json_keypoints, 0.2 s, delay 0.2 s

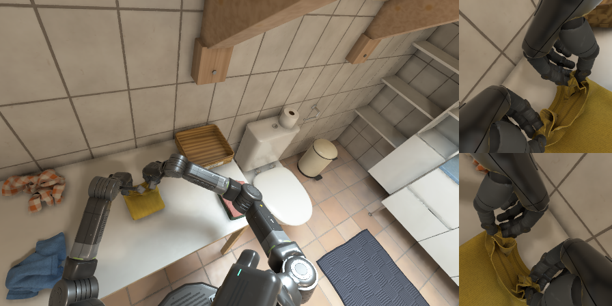R 606 10 99, -6 2 -100, 87 49 -4, 1, tips 16 42 122, 21 57 124, 4 58 124, -12 56 122, -28 58 110. L 606 111 98, -6 -3 -100, -89 46 4, 2, tips 16 -41 122, 21 -58 124, 4 -58 125, -13 -55 122, -28 -57 109. Base. Camera 108 147 994, 45 -46 -76, -48 -85 23
{"right": {"points": [613.6, 7.6, 219.0, 597.0, 5.4, 99.7, 615.2, 15.5, 98.8], "thumb": [16.0, 41.7, 121.6], "index": [20.6, 57.2, 123.8], "middle": [4.1, 57.8, 124.3], "ring": [-12.4, 55.5, 121.7], "little": [-27.5, 57.6, 109.6]}, "left": {"points": [613.1, 114.8, 218.2, 596.0, 116.5, 98.9, 615.5, 106.4, 98.0], "thumb": [16.0, -41.0, 121.7], "index": [20.9, -57.6, 124.0], "middle": [3.9, -58.3, 124.5], "ring": [-12.7, -54.9, 122.0], "little": [-27.9, -57.4, 108.9]}, "base": [0.0, 0.0, 0.000]}

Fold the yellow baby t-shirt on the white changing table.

{"right": {"points": [633.2, 8.8, 193.8, 616.1, 6.1, 74.7, 633.6, 15.7, 73.6], "thumb": [16.1, 43.8, 120.8], "index": [20.5, 55.3, 123.1], "middle": [4.1, 57.8, 124.1], "ring": [-12.4, 55.4, 121.8], "little": [-27.5, 57.5, 109.6]}, "left": {"points": [632.8, 113.1, 193.7, 615.8, 115.4, 74.5, 633.4, 106.1, 73.5], "thumb": [16.0, -43.4, 120.9], "index": [20.7, -55.1, 123.1], "middle": [3.9, -58.4, 124.2], "ring": [-12.7, -55.7, 122.0]}}
